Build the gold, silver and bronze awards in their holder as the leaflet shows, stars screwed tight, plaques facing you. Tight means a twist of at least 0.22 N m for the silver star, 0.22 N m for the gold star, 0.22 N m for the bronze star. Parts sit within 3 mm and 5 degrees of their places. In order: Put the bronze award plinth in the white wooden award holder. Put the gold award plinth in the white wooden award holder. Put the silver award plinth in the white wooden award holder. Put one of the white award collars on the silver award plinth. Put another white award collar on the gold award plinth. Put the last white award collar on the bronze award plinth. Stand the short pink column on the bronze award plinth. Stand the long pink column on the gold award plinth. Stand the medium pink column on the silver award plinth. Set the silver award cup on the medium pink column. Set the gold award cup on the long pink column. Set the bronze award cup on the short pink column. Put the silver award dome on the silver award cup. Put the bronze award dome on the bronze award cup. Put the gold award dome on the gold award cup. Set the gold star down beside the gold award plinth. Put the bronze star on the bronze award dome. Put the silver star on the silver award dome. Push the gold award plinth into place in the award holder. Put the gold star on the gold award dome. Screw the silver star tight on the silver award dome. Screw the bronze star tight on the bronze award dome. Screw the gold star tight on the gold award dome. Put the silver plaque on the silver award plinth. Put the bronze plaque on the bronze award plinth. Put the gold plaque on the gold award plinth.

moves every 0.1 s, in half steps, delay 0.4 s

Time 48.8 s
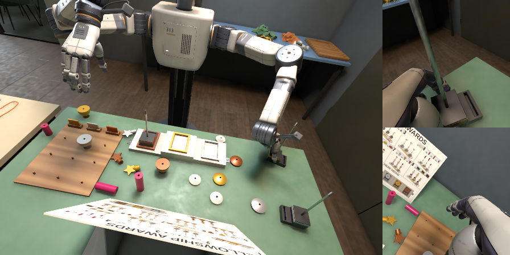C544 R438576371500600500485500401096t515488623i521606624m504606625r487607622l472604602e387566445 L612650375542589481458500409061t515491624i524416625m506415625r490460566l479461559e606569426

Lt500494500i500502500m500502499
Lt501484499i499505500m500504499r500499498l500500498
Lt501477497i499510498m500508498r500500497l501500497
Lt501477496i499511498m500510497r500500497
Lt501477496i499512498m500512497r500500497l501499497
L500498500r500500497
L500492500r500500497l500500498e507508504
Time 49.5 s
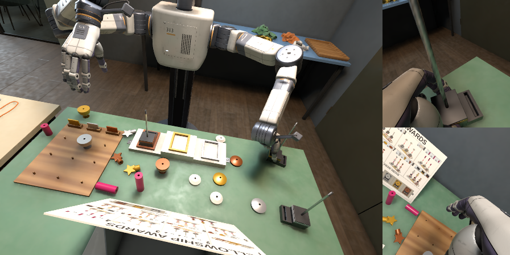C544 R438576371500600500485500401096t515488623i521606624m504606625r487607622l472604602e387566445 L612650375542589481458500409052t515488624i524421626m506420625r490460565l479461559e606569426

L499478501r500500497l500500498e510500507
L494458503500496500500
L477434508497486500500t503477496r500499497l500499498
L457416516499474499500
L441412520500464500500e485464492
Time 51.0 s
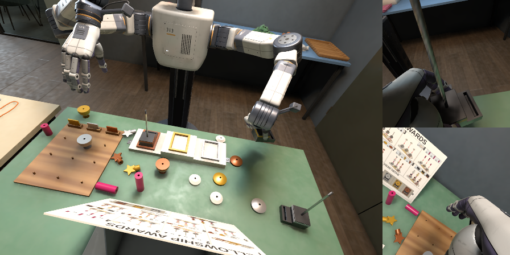C544 R438576371500600500485500401096t515488623i521606624m504606625r487607622l472604602e387566445 L586623381546589504510499401051t514487624i523421625m506421625r490457556l478458551e597557422

L411512490500458500500e460522480
L411514490499458499500e458520479
L413514489499458499500e462520483
L414514490499458501500
L414514490499458501500
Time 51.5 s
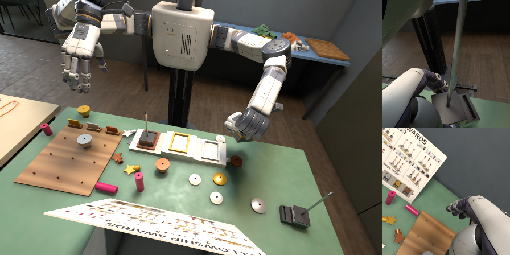C544 R438576371500600500485500401096t515488623i521606624m504606625r487607622l472604602e387566445 L565625380541589520544500410051t513487624i523421625m506421625r490457556l478458551e586561415

L415516492499458501500
L414514490500458500500
L414514490500458500500
L414514490499458501500t504477496e492532494
L415514492499458501500e499534499
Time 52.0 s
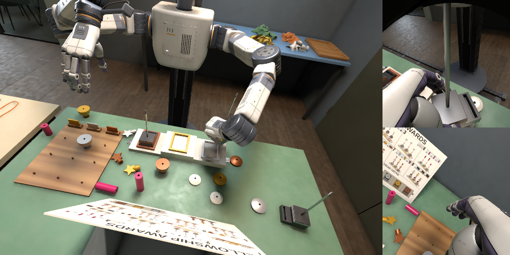C544 R438576371500600500485500401096t515488623i521606624m504606625r487607622l472604602e387566445 L544629378532589533572500431051t514487624i523421625m506421625r490457556l478458551e578567412

Re501502499 L415514492499458501500e500538500
L415514492499460501500e499534501
L418512492499462501500e499532501
L435510495500468500500e497522500
L453506497500476500500e497508500
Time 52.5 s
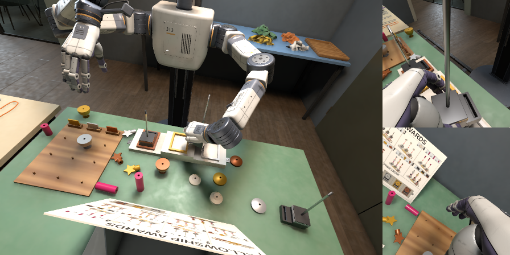C544 R438576371500600500485500401096t515488623i521606624m504606625r487607622l472604602e387565445 L522633376519589542592500460051t515487624i523421625m506421625r490457556l478458551e574573410

L476502498
hold
L500500500499498501500
hold
hold
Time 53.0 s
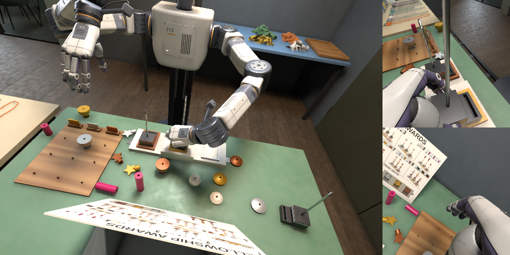C544 R438576371500600500485500401096t515488623i521606624m504606625r487607622l472604602e387566445 L506636375507588546599500485051t515487625i523421625m506421625r490457556l478458551e573580410

L500496500
hold
hold
L500498500506500500500t501477496
L499500501511502500500
L499500501516502502500
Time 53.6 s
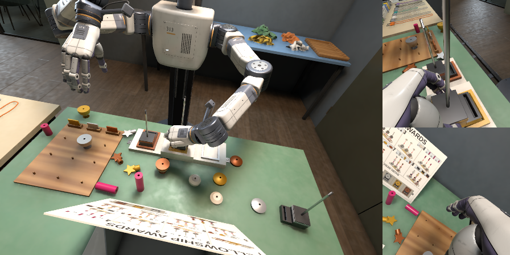C544 R438576371500600500485500401096t515488623i521606624m504606625r487607622l472604602e387565445 L506637375506589546599500486051t515487625i523421625m506421625r490457556l478458551e573580410

L499500501516500502500
L499506501e487524498
L501514501
L500516500
L500512500
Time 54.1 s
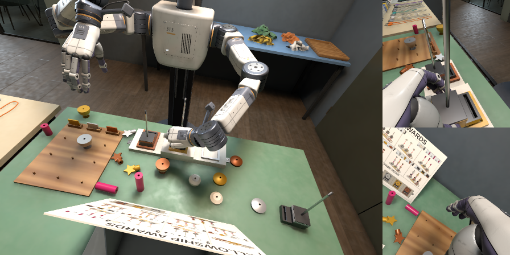C544 R438576371500600500485500401096t515488623i521606624m504606625r487607622l472604602e387565445 L505637375506585552599502486051t514487624i523421625m506421626r490457556l478458551e570581410

L500510500
hold
hold
hold
hold
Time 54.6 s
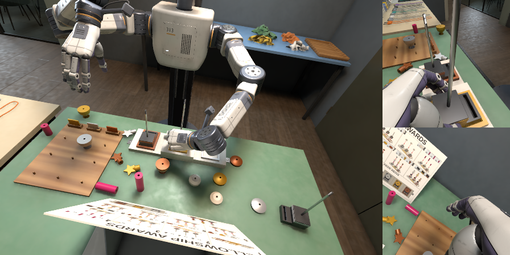C544 R438576371500600500485500401096t515488623i521606624m504606625r487607622l472604602e387566445 L505640375506584554599502486051t515487625i523421625m506421625r490457556l478458551e568586410

L500488500
L500478500
L500472497
L502476496
L502484496
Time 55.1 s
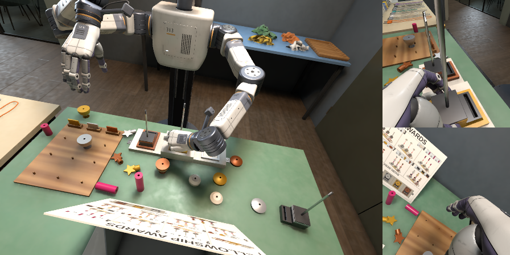C544 R438576371500600500485500401096t515488623i521606624m504606625r487607622l472604602e387566445 L505640375506584554599502486051t514487624i523421625m506421626r490457556l478458551e568586410

hold
hold
hold
L499500501501500499500
L497502503504500496500
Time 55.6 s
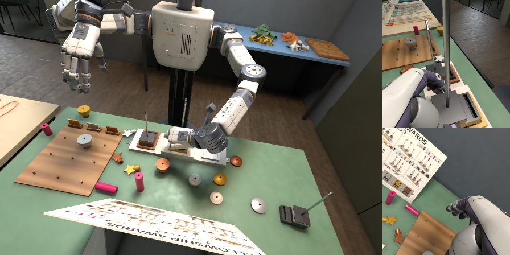C544 R438576371500600500485500401096t515488623i521606624m504606625r487607622l472604602e387566445 L506636375506584554599502486051t514487624i523421625m506421626r490457556l478458551e569584410

L496504504504498496500
L497504503504498496500
L500510503
L501514501
L500516500
L500514500
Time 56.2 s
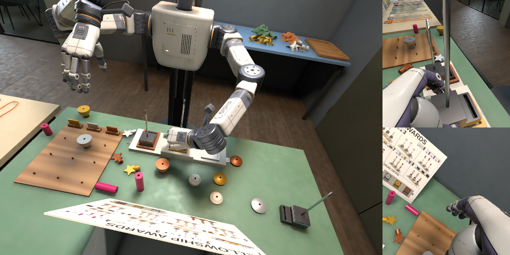C544 R438576371500600500485500401096t515488623i521606624m504606625r487607622l472604602e387566445 L505637375507583556599501487051t514487624i523421625m506421626r490457556l478458551e567584409

Lt504477496m500511497
hold
L500498500
hold
hold
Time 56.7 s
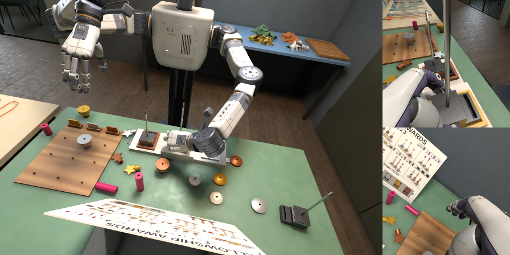C544 R438576371500600500485500401096t515488623i521606624m504606625r487607622l472604602e387566445 L505640375507582557599500487051t514487624i523421625m506421626r490457556l478458551e566586409

L500486500
L500474500
L500468497
L502472496
L503482494
hold
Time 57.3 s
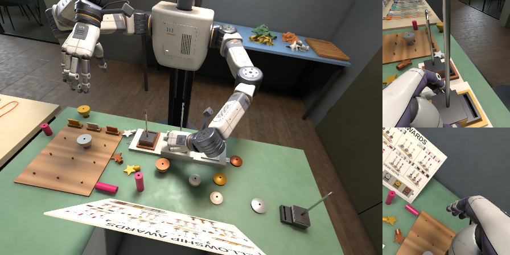C544 R438576371500600500485500401096t515488623i521606624m504606625r487607622l472604602e387566445 L505640375507582557599500487051t515487624i523421625m506421625r490457556l478458551e566587409

hold
hold
L498506504501502501500
L496514507
L497520506t502477496
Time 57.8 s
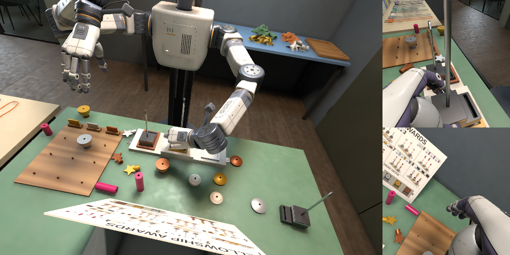C544 R438576371500600500485500401096t515488623i521606624m504606625r487607622l472604602e387566445 L506635374507582557599500487051t515487624i523421625m506421625r490457556l478458551e567584409

L499518501
L500516500e494504500
L500512500e494502500
L500508500e496500498
hold
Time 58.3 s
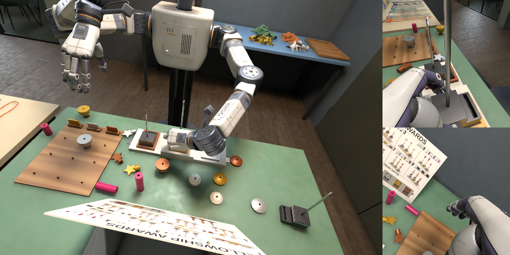C544 R438576371500600500485500401096t515488623i521606624m504606625r487607622l472604602e387566445 L505638375507582557599501486051t515487624i523421625m506421625r490457556l478458551e566586409

hold
hold
hold
L500500503t501488499i500505500m500506499
Lt500501500i500501500m500501500
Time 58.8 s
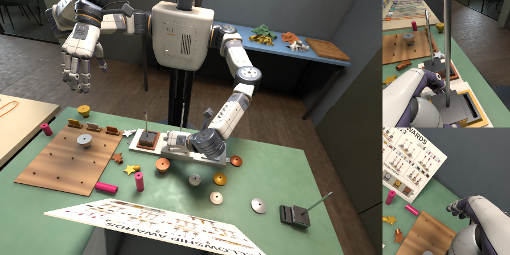C544 R438576371500600500485500401096t515488623i521606624m504606625r487607622l472604602e387566445 L505641375507582557599501486051t515487624i523421625m506421625r490457556l478458551e565587409

Lt500502500i500498500m500498500
L500500500t500504500i500496500m500496500
Lt500507500i500491500m500490500r500501502l500501501
Lm500492500r500504503l500500503
Lt500503500r500501505l500501504
Li500499500m500499500r500501503
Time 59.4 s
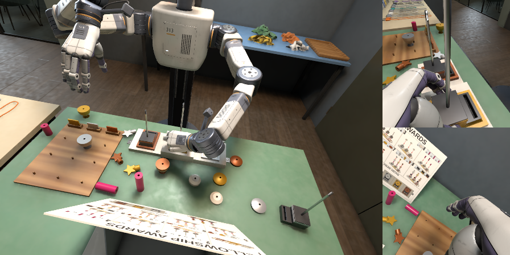C544 R438576371500600500485500401096t515488623i521606624m504606625r487607622l472604602e387566445 L505640375507582557599501486055t515490625i523420625m506420626r490457556l478458551e566587409

L500492500r500499505l501502505
L500474497l501502503
L499458482500492500500r500499503l501501503
L497454456500478500500r500500502
L502460438500464497500t501497500i500501500m500502500r500501502
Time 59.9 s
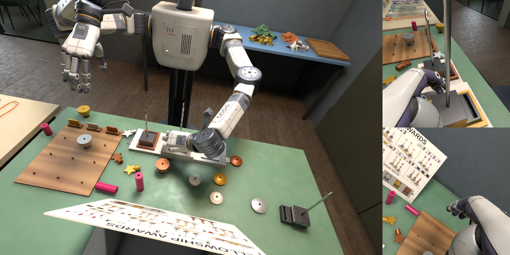C544 R438576371500600500485500401096t515488623i521606624m504606625r487607622l472604602e387566445 L505641375507582557599501486069t514495625i523412626m506411626r490459561l478459555e566587409

L510468435500460497500t501490500i500504500m500505499r500501500l500500499
L526476443500458497500t500496500i500502500m500502499r500501501l500500501
L538482453500458497500t500502500i500499500m500499500l500500501
L551490463499458496500i500498500
L559494472497458497500
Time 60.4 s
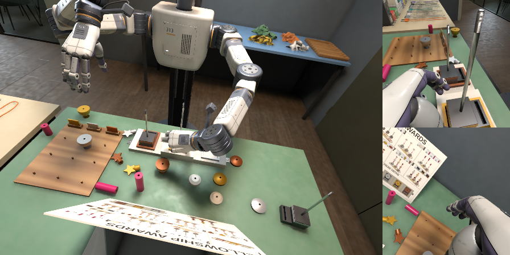C544 R438576371500600500485500401096t515488623i521606624m504606625r487607622l472604602e387566445 L505632367499582558600500502066t515493625i523412626m506412626r490459565l479461559e564584409

L566498476499458499500
L570498478499458499500
L570500481500458497500
L570502481500458497500
L570502481500458497500
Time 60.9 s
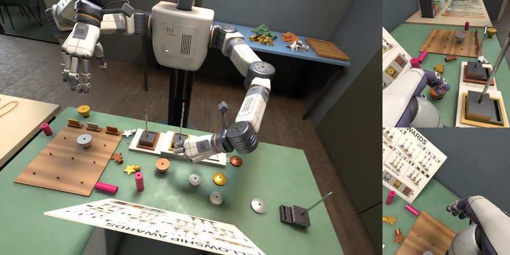C544 R438576371500600500485500401096t515488623i521606624m504606625r487607622l472604602e387566445 L515628357482582554593497536066t515493625i523413626m506413625r490460566l479461560e576581411

L567502481499458496500e564486536
L568500482499458496500e561484539
L568498482499458499500e556484536
L568500482499458499500
L568502482500458497500
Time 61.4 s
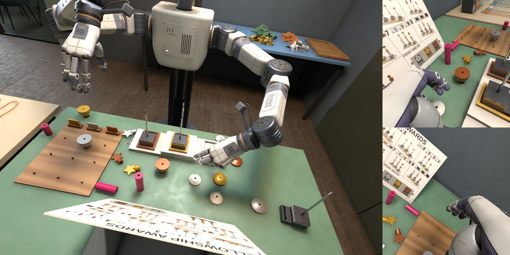C544 R438576371500600500485500401096t515488623i521606624m504606625r487607622l472604602e387566445 L531629352466583544575495566066t515493625i523413626m506413625r490460566l479461560e595581419

L567500481500458497500
L567502481500458497500
L566500482499460496500
L568500482499458496500
L567500481499458496500e526480530
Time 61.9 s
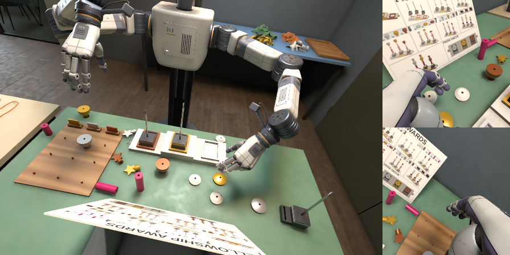C544 R438576371500600500485500401096t515488623i521606624m504606625r487607622l472604602e387566445 L547629346455584530547494588066t515493625i523413626m506413625r490460566l479461560e609577428

L567500481500458497500e522478526
L566500482500460497500e518480522
L566502482500458497500e516480523
L566502482499458496500
L566500482499458496500
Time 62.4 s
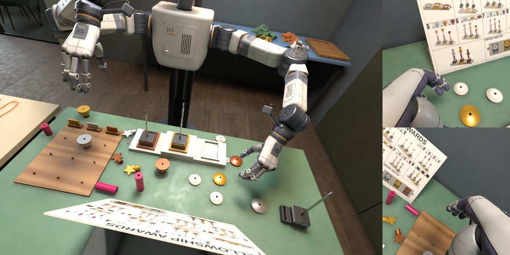C544 R438576371500600500485500401096t515488623i521606624m504606625r487607622l472604602e387566445 L563629341450586512513494599066t515493625i523413626m506413625r490460566l479461560e617574436

L566500482499458496500
L566500482499458499500
L564500481500458497500
L564500481500458497500
L564500481499458496500
